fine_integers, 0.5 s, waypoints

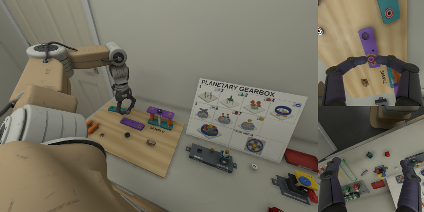R 337 -230 309, 0 0 -100, 0 100 0, 126, tips 0 -74 146, 0 74 147. L 295 564 95, 0 -1 -100, 98 21 0, 15, tips 0 17 130, 0 -15 131. Base. Head 48 39. Camera 80 66 548, 52 58 -63, 75 -67 0
33665,-23013,30851,7,-31389,8,12610,0,-7440,14612,0,7364,14674,29503,56442,9459,19676,24358,-126,1535,0,1668,12991,0,-1527,13081,0,0,0,8413,6732

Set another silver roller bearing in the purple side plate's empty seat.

33724,-23063,30818,2,-31398,16,12610,0,-7436,14613,0,7361,14675,27170,58990,3606,19811,24321,-33,41,0,822,12542,0,-129,12282,-2,6,4,8409,6732
